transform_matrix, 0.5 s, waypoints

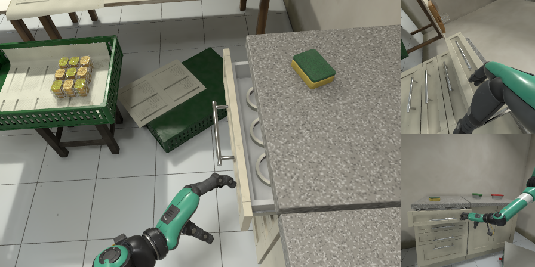R 567 213 -15, 59 -41 -70, 81 30 50, 119, tips 21 -14 152, 30 130 154, 6 130 154. Camera 391 57 702, 37 39 -84, 67 -74 -5
matrix: -0.002 0.811 0.585 0.567 0.860 0.301 -0.413 0.213 -0.511 0.502 -0.698 -0.015; gripper: 0.119; thumb: 0.021 -0.014 0.152; index: 0.030 0.130 0.154; middle: 0.006 0.130 0.154

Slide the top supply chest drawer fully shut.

matrix: -0.001 0.814 0.581 0.620 0.867 0.290 -0.405 0.158 -0.498 0.503 -0.706 -0.014; middle: 0.005 0.132 0.154
